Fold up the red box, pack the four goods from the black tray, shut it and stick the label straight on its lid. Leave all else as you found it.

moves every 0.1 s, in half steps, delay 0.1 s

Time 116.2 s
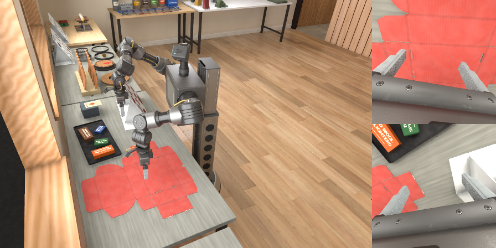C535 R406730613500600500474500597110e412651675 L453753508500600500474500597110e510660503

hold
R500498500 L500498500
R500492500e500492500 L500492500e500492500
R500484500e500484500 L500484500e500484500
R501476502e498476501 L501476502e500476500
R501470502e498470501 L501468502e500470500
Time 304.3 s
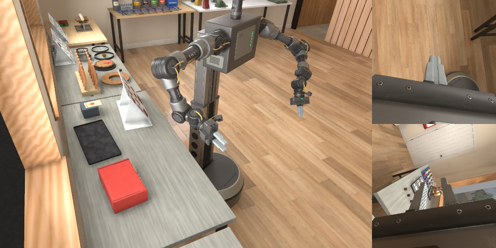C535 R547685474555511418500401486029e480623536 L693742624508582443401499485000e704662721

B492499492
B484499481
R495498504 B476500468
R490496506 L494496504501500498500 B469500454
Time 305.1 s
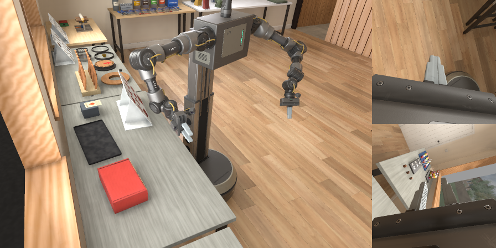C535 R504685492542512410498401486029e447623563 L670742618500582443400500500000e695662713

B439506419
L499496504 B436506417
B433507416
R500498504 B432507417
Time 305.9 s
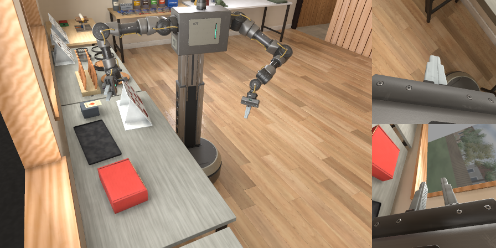C535 R397685575500512401492401488029e374623672 L602742617476582449410500543000e663662691

B437506429
B441506435
B445505440
R505498496 B451504447
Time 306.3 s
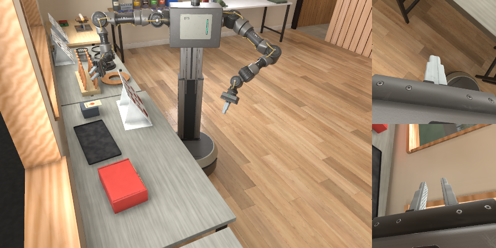C535 R355685645474511404489401491029e359623735 L564742632463582456424500565000e645662687

B458504454
R504500494 L503502496 B465503460
L503502496 B471503470
B478502480
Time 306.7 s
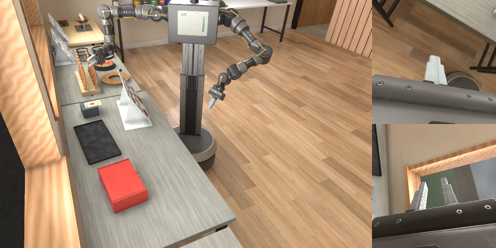C535 R341684688460511409488401493029e357623780 L545742645457582462434500575000e632662687

R501500494 B486502490
R502500492 L505502497
hold
hold
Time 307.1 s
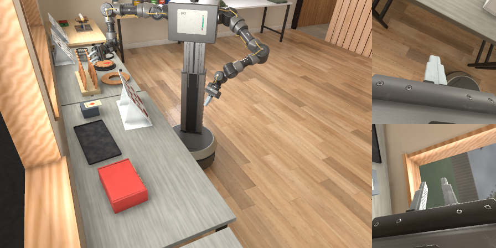C535 R337685707455511412488401494029e358623794 L538741652455582465439500579000e629662689

hold
hold
R500498507
hold
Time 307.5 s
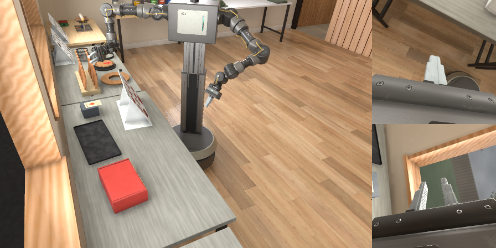C535 R337685704455512411488401493029e358623793 L539742651455582465438500579000e629662689

hold
hold
hold
hold
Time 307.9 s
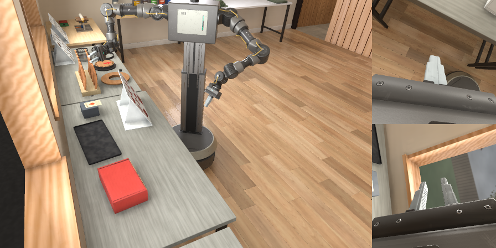C535 R337685705455512412488401493029e358623794 L539742651455582465439500579000e629662689

R501544509 B500500500
R503588515
R504612514
R501608509
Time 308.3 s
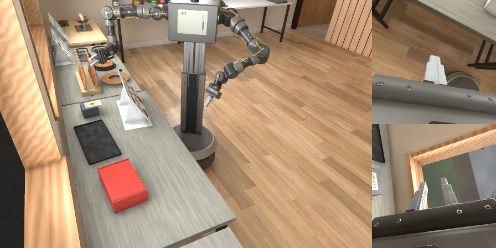C535 R337693707455512412488401493029e359631793 L539742651455582465439500579000e629662688

R502610506
R502608503
R506610501
R509608499
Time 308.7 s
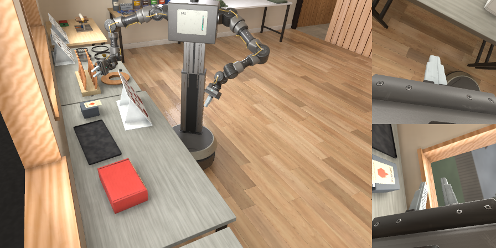C535 R337716708455511411488401494029e364653792 L539742651455582465439500579000e629662688

R514608496
R517602493
R514562496
hold
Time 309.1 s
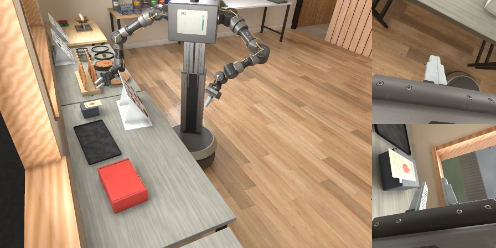C535 R340736707455511411488401494029e374674789 L539742651455582465439500579000e629662689

hold
hold
hold
R500502500
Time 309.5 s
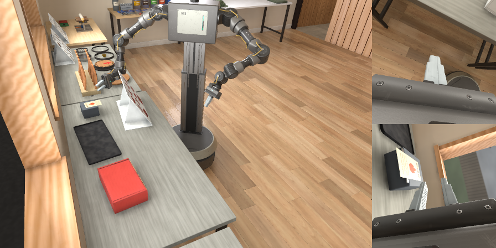C535 R341741707455511412488401493029e376677789 L539742651455582465439500579000e629662689

R502508496
R512542482e530540476
R524578467
R531588449
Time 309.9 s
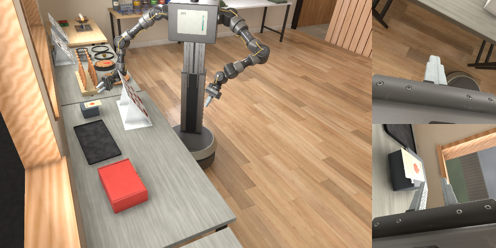C535 R342747705455511411488401493029e378680787 L539742651455582465439500579000e629662689

R524572441
R507546445502500499500
R491518458502500499484
R489500476
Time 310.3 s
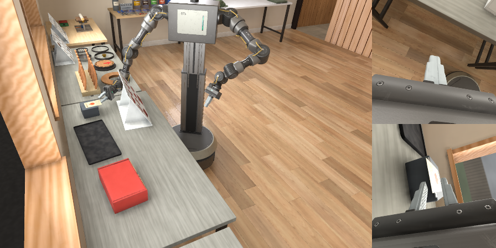C535 R345760694455512411488401493029e395697775 L539742651455582465439500579000e629662689

R496492491
R498488501
R501488502
hold
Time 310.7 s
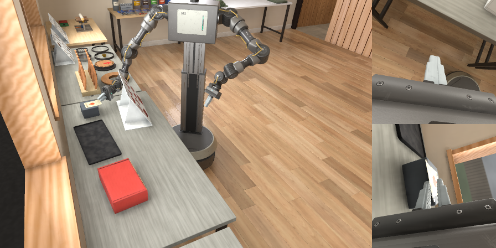C535 R344758692455512411487401493013e394696774 L539742651455582465439500579000e629662689

R502496499
hold
R498500501500500500486
hold
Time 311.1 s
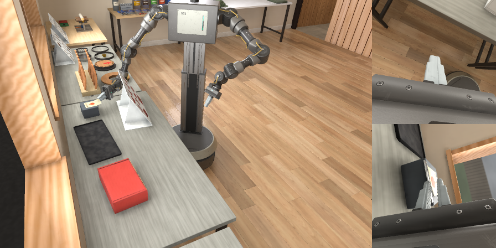C535 R344757692455512411487401493013e392694774 L539742651455582465439500579000e629662689

hold
hold
R501490497
R502472499
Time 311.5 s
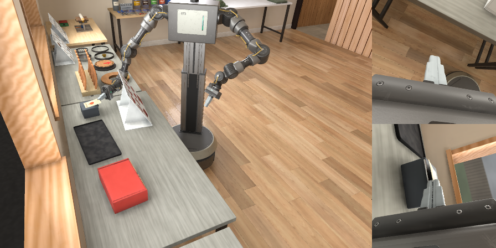C535 R344757692455512411487401493000e392695774 L539742651455582465439500579000e629662689

R492452513
R475436535
R470442539
R484468523
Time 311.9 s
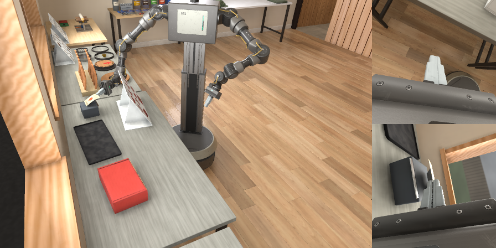C535 R341747696455512412487401493000e382685780 L539742651455582465439500579000e629662689

hold
hold
hold
R484462520498500501500e472462511
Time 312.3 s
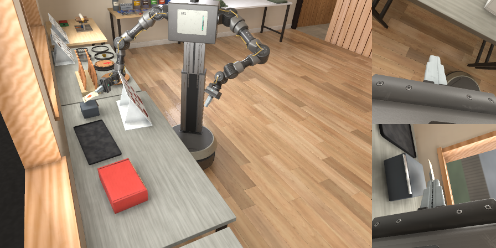C535 R340745697455512411487401493000e379681783 L539742651455582465439500579000e629662689

R470422539498498501500
R471396536
R485390522
R492386510
